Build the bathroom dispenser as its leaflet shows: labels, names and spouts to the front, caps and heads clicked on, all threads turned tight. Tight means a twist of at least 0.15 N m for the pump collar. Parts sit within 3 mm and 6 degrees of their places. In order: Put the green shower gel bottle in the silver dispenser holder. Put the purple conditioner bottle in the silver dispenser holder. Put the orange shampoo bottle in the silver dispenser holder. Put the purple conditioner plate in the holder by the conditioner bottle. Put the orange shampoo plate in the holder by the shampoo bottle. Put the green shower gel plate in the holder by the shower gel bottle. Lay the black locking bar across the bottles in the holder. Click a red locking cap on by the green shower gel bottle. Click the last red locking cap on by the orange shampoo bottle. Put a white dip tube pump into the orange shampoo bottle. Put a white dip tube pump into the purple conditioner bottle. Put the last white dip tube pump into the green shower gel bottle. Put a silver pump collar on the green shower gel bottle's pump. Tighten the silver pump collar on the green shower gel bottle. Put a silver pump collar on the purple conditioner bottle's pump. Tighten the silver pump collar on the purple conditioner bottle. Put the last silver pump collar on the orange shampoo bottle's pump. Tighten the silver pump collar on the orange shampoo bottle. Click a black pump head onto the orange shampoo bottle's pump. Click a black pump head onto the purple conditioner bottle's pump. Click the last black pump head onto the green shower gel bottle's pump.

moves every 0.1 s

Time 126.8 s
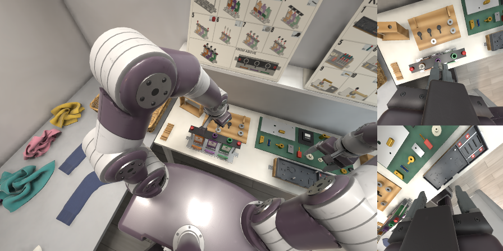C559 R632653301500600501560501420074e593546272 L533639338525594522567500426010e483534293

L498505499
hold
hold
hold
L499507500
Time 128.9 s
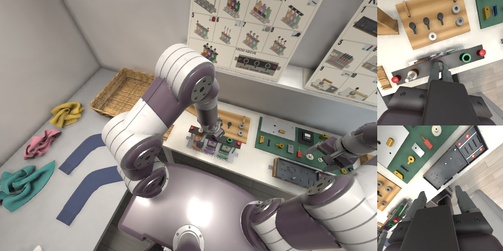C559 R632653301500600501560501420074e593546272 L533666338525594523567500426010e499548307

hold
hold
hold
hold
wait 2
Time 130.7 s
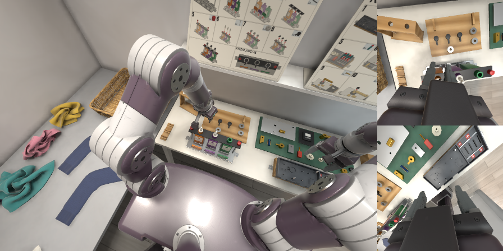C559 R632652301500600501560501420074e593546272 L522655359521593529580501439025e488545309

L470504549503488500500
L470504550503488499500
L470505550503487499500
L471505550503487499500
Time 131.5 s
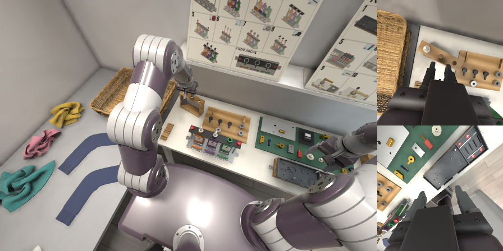C559 R632652301500600501560501420074e593545272 L501659399512591539595501470025e482556330

L479503536503491499500
L484502526502493499500
L490501515502495499500
L495500507
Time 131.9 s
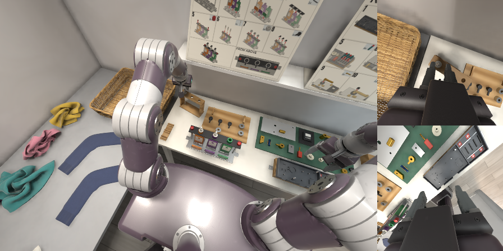C559 R632652301500600501560501420074e593545272 L494660411509590542598500480025e479561336

hold
hold
hold
hold
L499506499
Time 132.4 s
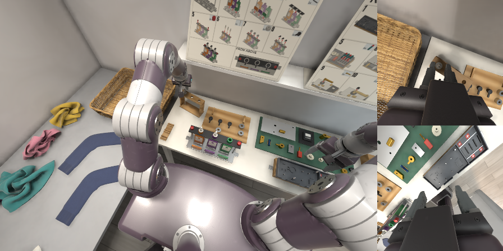C559 R632652301500600501560501420074e593545272 L494660411508590543598500481025e479561337

L499514499500500501500
L499519499
L500519499
L500517499
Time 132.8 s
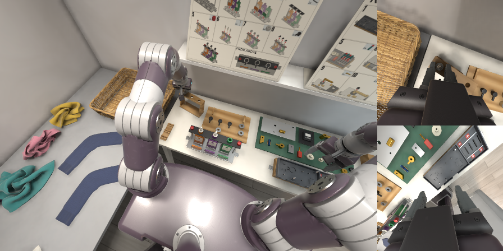C559 R632652301500600501560501420074e593545272 L494667411508590543598501481025e480565339

L499512498
L499505499
L499501499
hold
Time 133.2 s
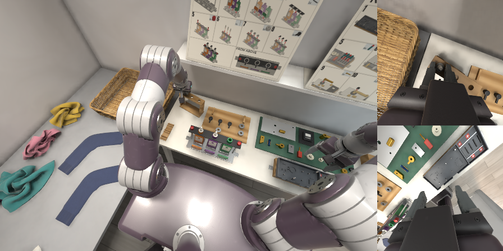C559 R632652301500600501560501420074e593545272 L494671411508590543598501481025e480568340

L499499499500500500475
hold
hold
hold
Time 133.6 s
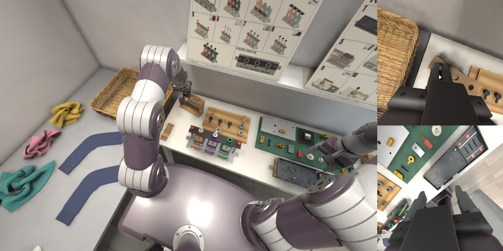C559 R632652301500600501560501420074e593545272 L494671411507590543598501481010e480568340

hold
hold
L500491499
L500481499
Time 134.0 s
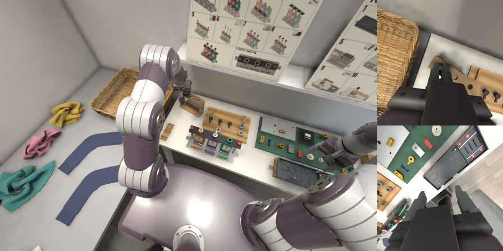C559 R632652301500600501560501420074e593545272 L494668411508590543598501481010e480567340

L499467497503500499500
L498458494507500498500
L497450490509500498500
L497447488509500498500
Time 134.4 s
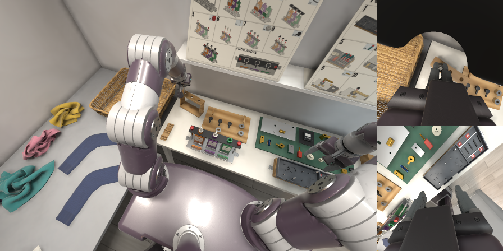C559 R632652301500600501560501420074e593545272 L493651409510585552598501481010e478556331

L499446489
L502450489502501500500
L514464479499506500500
L526480465497511500500
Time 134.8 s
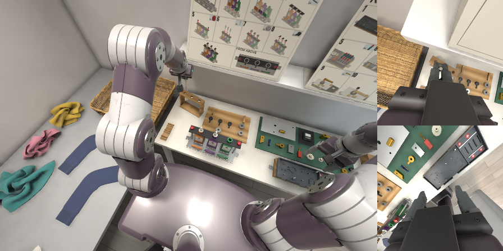C559 R632652301500600501560501420074e593545272 L497633401513583554597501476010e477544318

L532491457497514501500
L534496454497514501500
L535499453497514501500
L535500453497515501500
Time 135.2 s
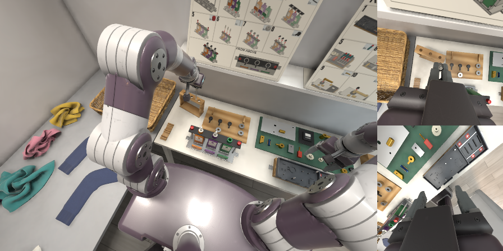C559 R632652301500600501560501420074e593546272 L511632383521585548590502457010e478539307

L535500453497515500500
L535499453496515500500
L535499452496515501500
L535499452497515501500
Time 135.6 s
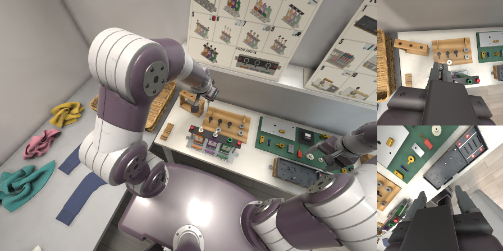C559 R632652301500600501560501420074e593546272 L525631364529587539580501440010e480537298

L535499452497515501500
L535499452497514501500
L535499452497514501500
L534499452497515501500
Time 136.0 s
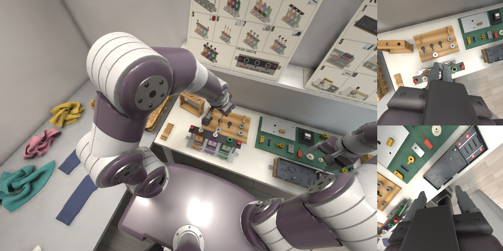C559 R632652301500600501560501420074e593546272 L540631346534589531566501425010e481536293

L531501455497515501500
L528504459498514501500
L519507471498510500500
L511509483
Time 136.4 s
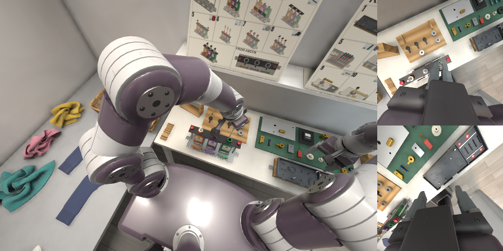C559 R632652301500600501560501420074e593546272 L550633332537590523553500416010e485536290

L504507493
hold
L499499499500500500500
hold
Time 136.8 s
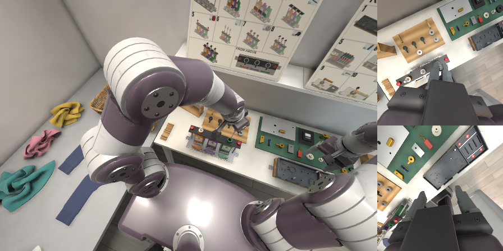C559 R632652301500600501560501420074e593546272 L551635331537590522553499415010e486536291

hold
hold
L498503499
L498506499501500500500
L498508499
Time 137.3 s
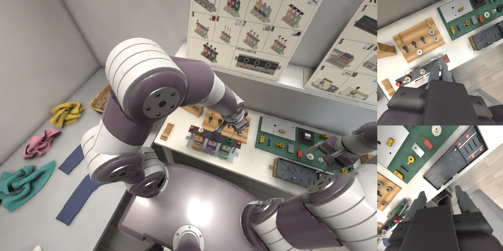C559 R632652301500600501560501420074e593546272 L551636331537590523553500415010e487537291

L499507499
L499504499
hold
hold
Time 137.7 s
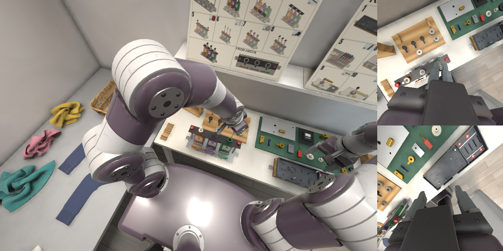C559 R632652301500600501560501420074e593546272 L551638331537590523553500415010e488538292

hold
L498506500
L498516500
L499526500500500500500
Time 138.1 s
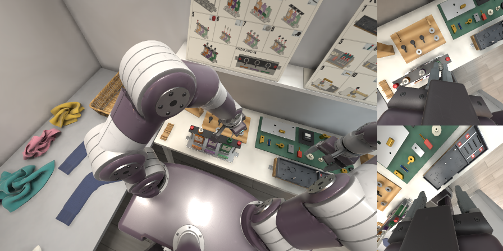C559 R632652301500600501560501420074e593546272 L551643331536590523553500415010e490539293

L499532499
L499532499
L498528499
L498522499
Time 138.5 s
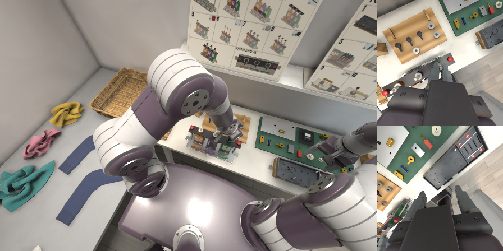C559 R632652301500600501560501420074e593546272 L551656331536590523553500415010e497545298

L498517499
L498515499
L498515499
L499513499
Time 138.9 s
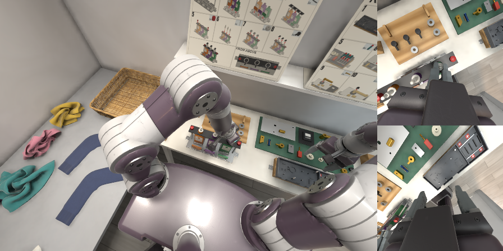C559 R632652301500600501560501420074e593546272 L551662331536590523553500415010e502549300

L498512499
L498506499
hold
L499499499
hold
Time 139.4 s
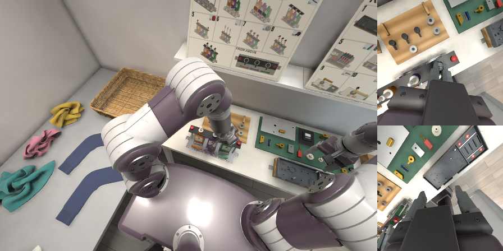C559 R632652301500600501560501420074e593546272 L551665331536590523553500415010e504551301

L499500500500500500515
hold
hold
hold
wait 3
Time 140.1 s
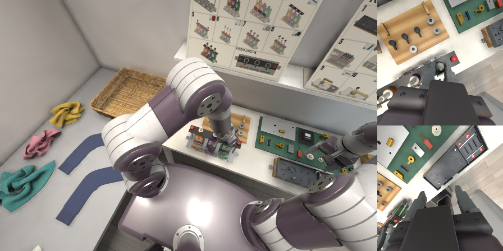C559 R632652301500600501560501420074e593546272 L551665331536590523553500415025e504551302

Re500499500 Le495503497
hold
L498494499
Re500499500 L498486499e489493493
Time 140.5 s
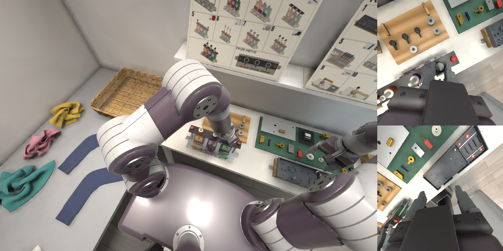C559 R632652301500600501560501420074e593545272 L550664331536590523553500415025e502551300

L505483501498498502500
L514486507495495507500
L524497515492491513520
L533511521489488518500
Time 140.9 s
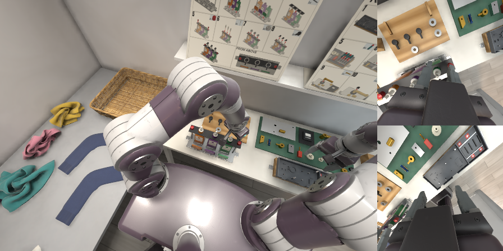C559 R632652301500600501560501420074e594545273 L558660336522596518561500421045e505551301

L537523523485486519500
L535529523484486517500
L529535524488489512500
L522540526494495506500
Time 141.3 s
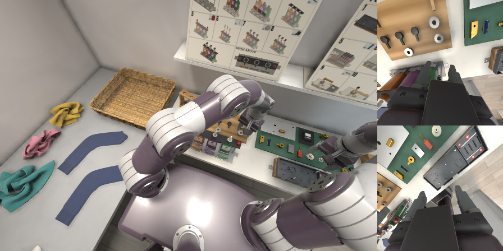C559 R632652301500600501560501420074e593545272 L571673345498600500573501432045e523571314

L516542526
L511542525
L507536521
L505526515
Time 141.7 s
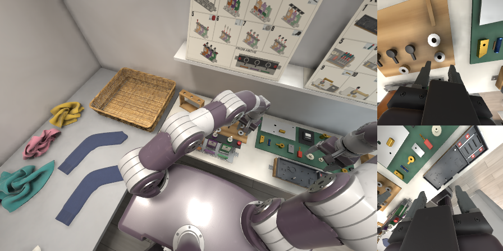C559 R632652301500600501560501420074e593545272 L576689355498600499574501432045e530593322

L503514509
hold
hold
hold
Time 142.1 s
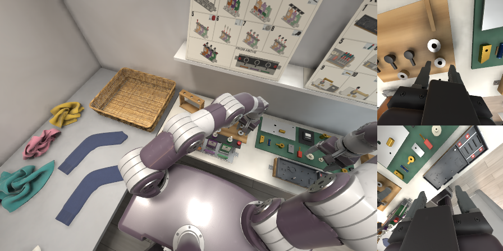C559 R632652301500600501560501420074e593545272 L577691357498600499573501432045e530597323

hold
hold
L498505500
L498511499500500499500
L498515499
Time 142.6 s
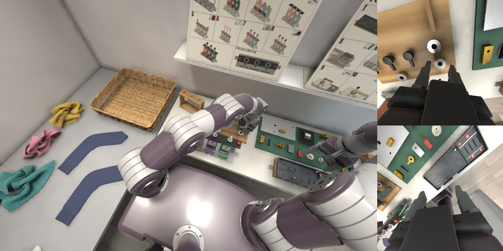C559 R632652301500600501560501420074e593545272 L577694357499600499573500432045e530599323

L499516499
L499513499
L499510499
L499504500501500499500
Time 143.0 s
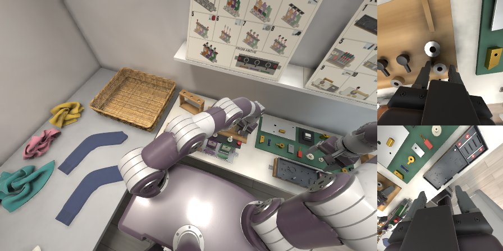C559 R632652301500600501560501420074e593545272 L577700357499600499573500432045e531603324

hold
hold
L498499499500500500475
hold
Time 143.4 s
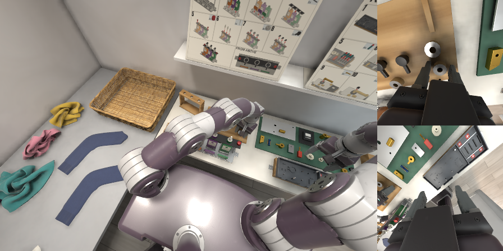C559 R632652301500600501560501420074e593545272 L577700357500600500573500432037e531603324

hold
hold
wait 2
L499490499
L498480497
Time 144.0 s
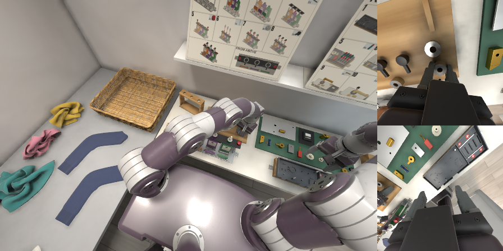C559 R632652301500600501560501420074e593545272 L577699357500600500573500432031e531602323

L496468490
L493459483
L490451478
L488450476
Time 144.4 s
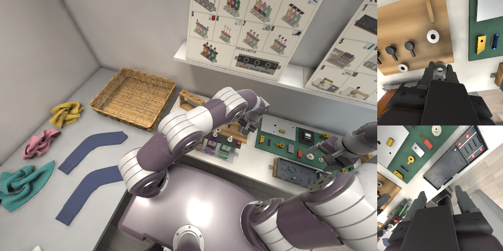C559 R632652301500600501560501420074e593545272 L575683351501600501573500432031e528585319

L484451475499501501500
L478452475499503501500
L470456475499508501500
L464462475499513501500
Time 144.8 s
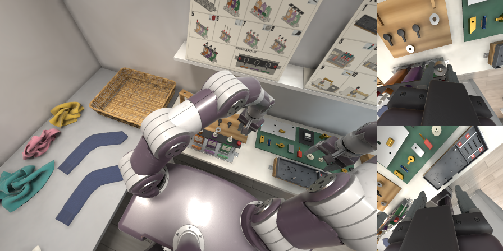C559 R632652301500600501560501420074e593545272 L567664341501600501570500428031e520565311

L460469476499516501500
L461476479499516502500
L470488485499511502500
L481498490
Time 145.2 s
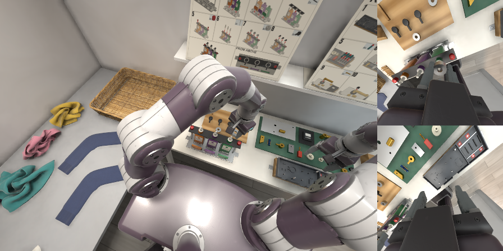C559 R632652301500600501560501420074e594545273 L553655333500600500554500416031e509552305

L491502496
L496501498
hold
hold
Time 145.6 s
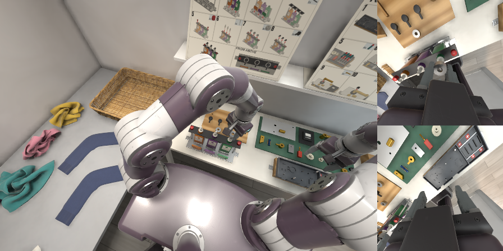C559 R632652301500600501560501420074e593545272 L550656331499600499553500415031e508551304

hold
hold
hold
L499499500
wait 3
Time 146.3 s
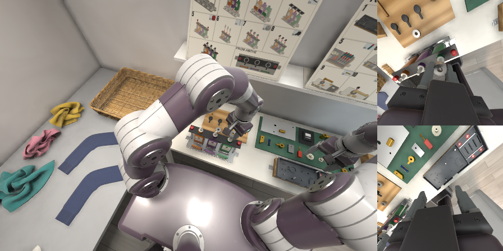C559 R632652301500600501560501420074e593545272 L550655331499600499553500415031e508551304

L499506499500500499500
L500513498
L499515499501500499500
L499514499501496499500
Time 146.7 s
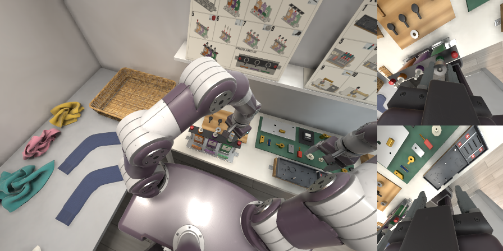C559 R632652301500600501560501420074e593545272 L551660331500600500554500416031e509553305

L499512499500477500500
L499509499500456500500
L499505500500445499500
L498502499500444499500
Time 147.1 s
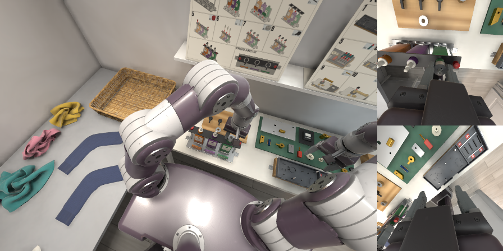C559 R632652301500600501560501420074e593545272 L551664331500600500593500463031e511556306

L498501499500443500500
L499501499500443500500
L499502500500444499500
L499503500500443499500
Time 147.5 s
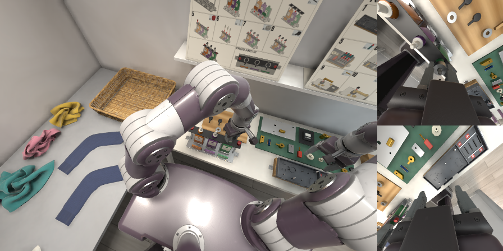C559 R632652301500600501560501420074e593545272 L551665331500600500590500543031e512556306

L498503500500442500500
L498502500500443500500
L499501500500444500500
L499500500500443500500
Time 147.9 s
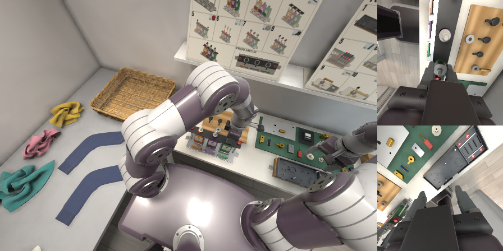C559 R632652301500600501560501420074e593545272 L550666331499600499529501596031e512557307

L499500499501443500500
L499501499501447499500
L499502499500466499500
L499502500500490500500
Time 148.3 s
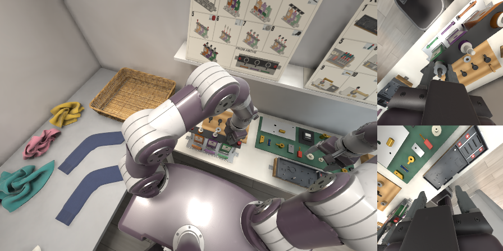C559 R632652301500600501560501420074e593545272 L551667331499600499470500595031e513557307

L499501500500522500500
L498501500500547500500
L498501499501560500500
L498501499501562500500
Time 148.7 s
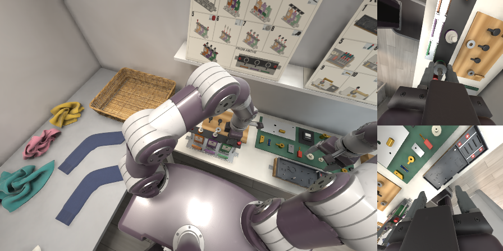C559 R632652301500600501560501420074e593545272 L551667331499600500533500594031e513558307

L499501500500563500500
L499501500500564500500
L499501500500563500500
L499501500501563500500
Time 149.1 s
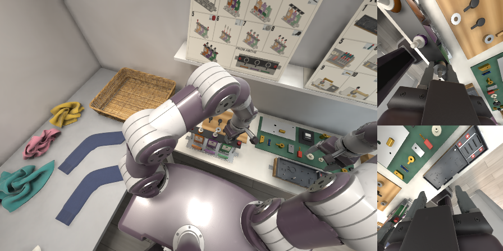C559 R632652301500600501560501420074e593545272 L551667331499600500594501533031e513558307

L499501500501562500500
L499501500500563500500
L499501500500563500500
L499501499500563500500
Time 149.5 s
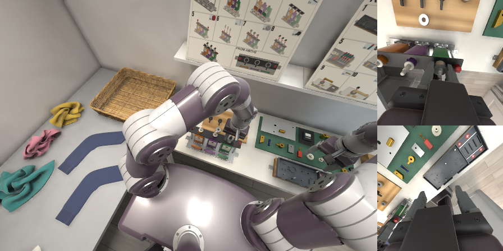C559 R632652301500600501560501420074e593545272 L551668332500600500585500447031e513558307

L499501499500563500500
L499501499500562500500
L498501499500562499500
L498501499500563499500
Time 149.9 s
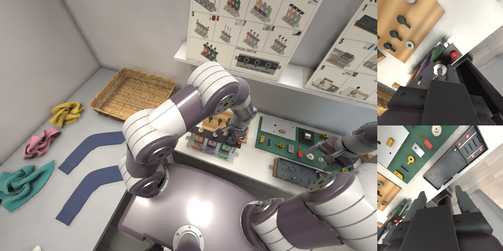C559 R632652301500600501560501420074e593545272 L551668331500600500512500401031e513557308

L499501499500563500500
L499501499500562500500
L499501499500563500500
L498501499500563500500
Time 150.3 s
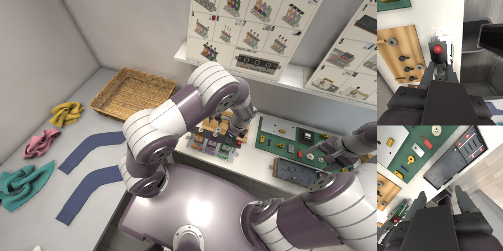C559 R632652301500600501560501420074e593545272 L551668331500600499430499428031e513558308

L498501499500563500500
L498501499500563500500
L498501499500562500500
L498501499500563500500
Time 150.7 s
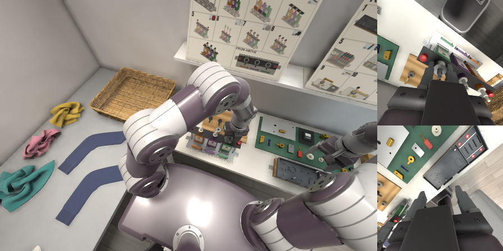C559 R632652301500600501560501420074e593545272 L551668331499600499400499509031e513558308

L498501499500562500500
L498501499500558500500
L498501499500538500500
hold
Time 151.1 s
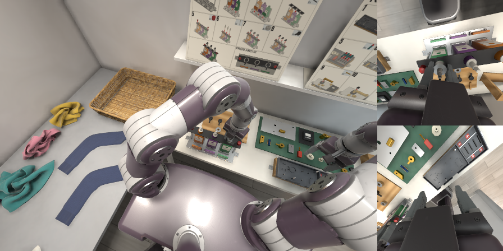C559 R632652301500600501560501420074e593545272 L551668331499600499427500568031e513558308

hold
hold
L499501499500500500510
L499501499500500500508
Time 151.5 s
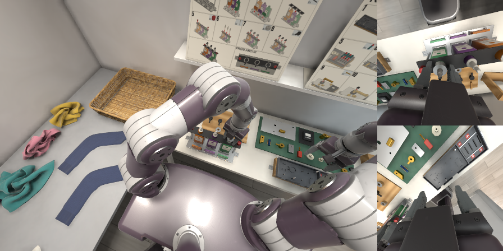C559 R632652301500600501560501420074e593545272 L551668331499600499427500568041e513558308

hold
hold
L498499500500487499500
L498499500500464499500
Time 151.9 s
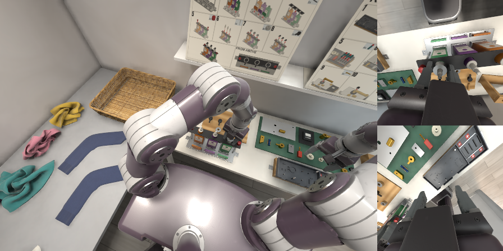C559 R632652301500600501560501420074e593545272 L550668331500600499418500558039e513558308

L499499499500445500500
L499499499500439500500
L499499499500438500500
L499499500500439500500
